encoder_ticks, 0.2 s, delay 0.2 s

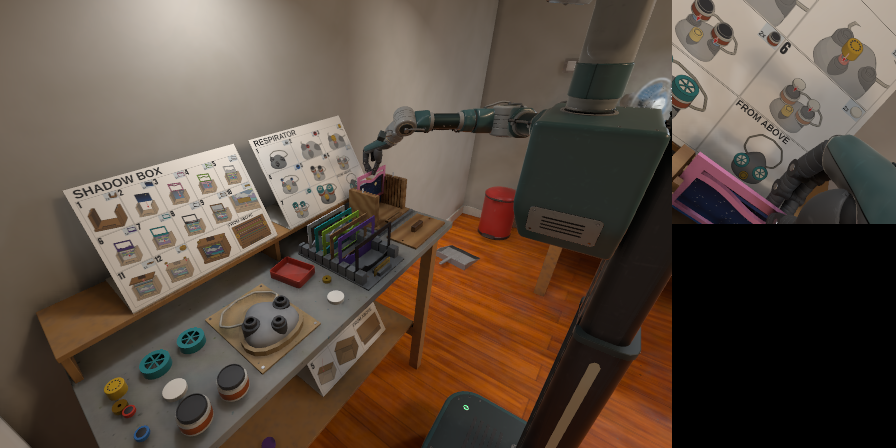R joints 76 55 -77 96 -127 63 -133, 642 -241 1024, 5 -2 -100, 100 -3 5, 0, tips 15 41 125, 24 54 125, 7 54 125, -10 42 56, -22 42 51. Torso joints 756. Base. Camera 24 702 1447, 56 -66 -50, -77 -63 -4
2907,2676,1172,3138,598,2769,537,0,15,41,125,24,54,125,7,54,125,-10,42,56,-22,42,51,756,0,0,2048

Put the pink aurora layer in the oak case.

2871,2673,1161,3129,563,2731,557,0,16,52,121,23,50,123,6,47,122,-11,42,56,-22,42,51,756,0,0,2048
